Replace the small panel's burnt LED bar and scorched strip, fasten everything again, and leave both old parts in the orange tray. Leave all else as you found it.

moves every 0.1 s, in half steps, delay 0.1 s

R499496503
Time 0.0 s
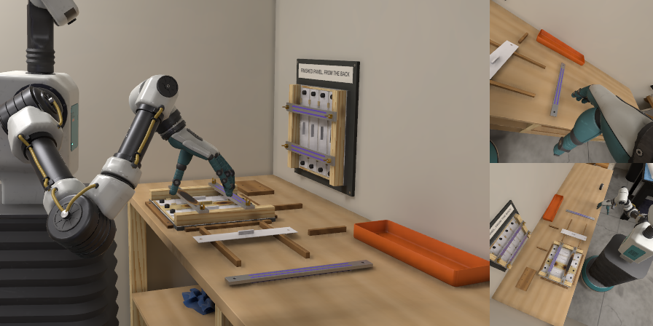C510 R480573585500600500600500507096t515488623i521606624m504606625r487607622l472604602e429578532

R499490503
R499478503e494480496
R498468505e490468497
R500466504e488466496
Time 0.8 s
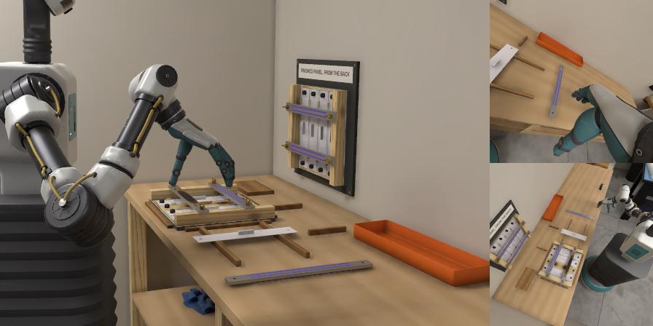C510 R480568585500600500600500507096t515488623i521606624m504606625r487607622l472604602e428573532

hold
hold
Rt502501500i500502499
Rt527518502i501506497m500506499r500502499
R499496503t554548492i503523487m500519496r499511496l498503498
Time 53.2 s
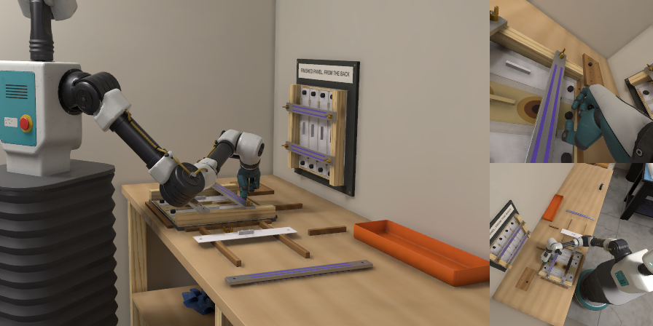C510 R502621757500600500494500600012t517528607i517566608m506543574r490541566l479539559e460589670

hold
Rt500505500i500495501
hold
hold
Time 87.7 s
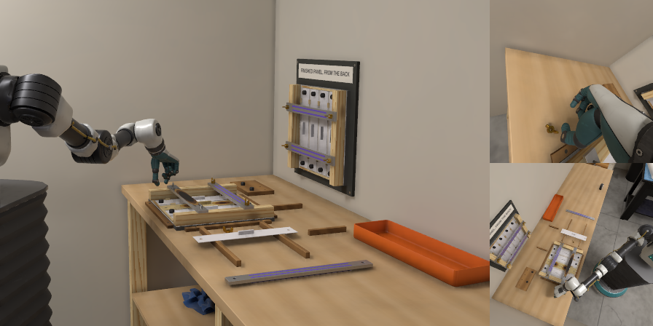C510 R432613788500600500540500592033t518516620i517582624m505548597r490540566l479539560e395566690

Rt498479500i505514500m502549518
Rt498491498i504506499m501528502
hold
hold
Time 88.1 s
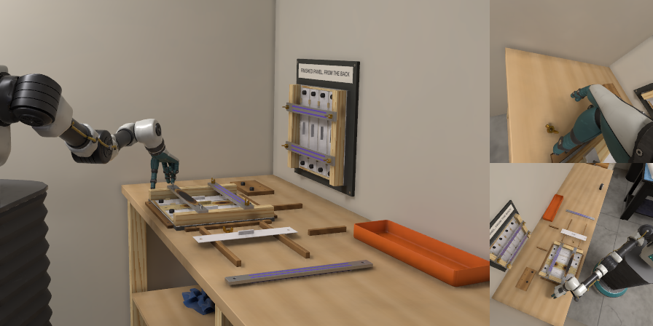C510 R432613788500600500540500592096t516488623i523604625m506604626r490540566l479539560e395566690

R500484494500502500500t500512501i500488501m500489500
R502472489500506500500t500511501
R512460470500512500500t500514501i500489500m500489500
R519458448500520500500t500511500i500492499m500489500
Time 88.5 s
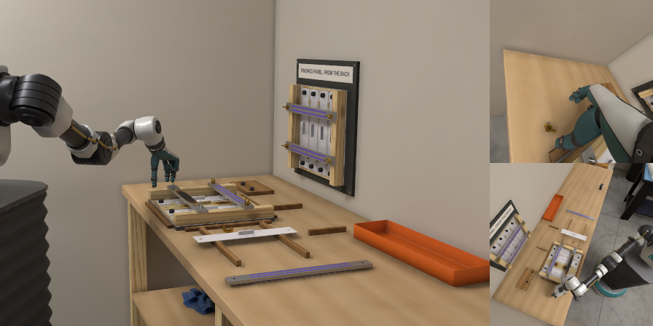C510 R432611787500600500542500591083t515497625i524594626m506597626r490540566l479539560e395567690

R530462427500526500500t500512500i500491500m500488500
R533470417500530500500t500512500i500489500m500488500
R535478412498534501500t500511500i500489500m500489500
R536484409497536499500t500503500i500499500m500498500l500500499
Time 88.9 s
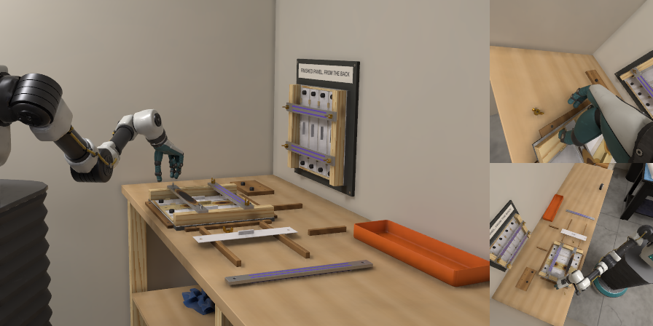C510 R439604773500600501558499581053t515513625i524581626m506582626r490540566l479539560e397578682

R537488411497536499500t500501500i500496500m500496500l500500499
R537490411498534501500i500498500m500499500l499500500
R537494411498534501500t500505499i500495499m500496499r500500499l500500499
R537496411500534500500t500503500i500498500m500498500r500500501l500500501
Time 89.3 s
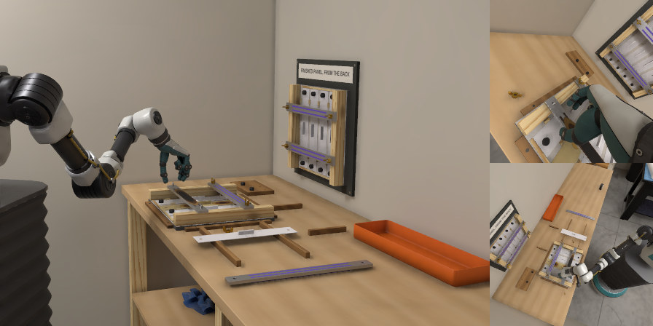C510 R446602756500600500576500565046t515516625i524576626m506577626r490540566l478539559e400587673

R536500409500536500500t500504499i500497499m500497499r500500499l501500500
R537502411498534501500t499500500i500501500m501500500r500500501
R531506422497530499500i500501500
R525506437497524499500
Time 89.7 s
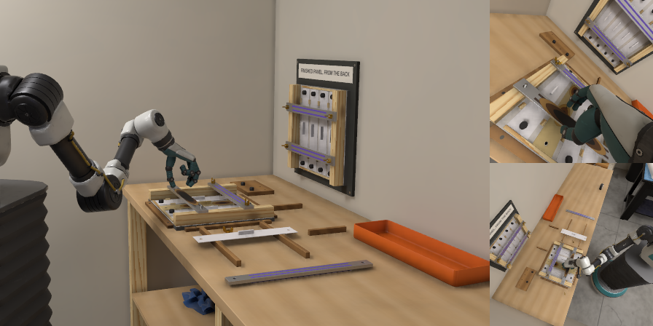C510 R454603738500600501589500545040t515519624i524574625m506575625r490540566l479539559e406594663

R514508458498516501500t500499500
R508508476498510501500
R503504490500504500500
hold
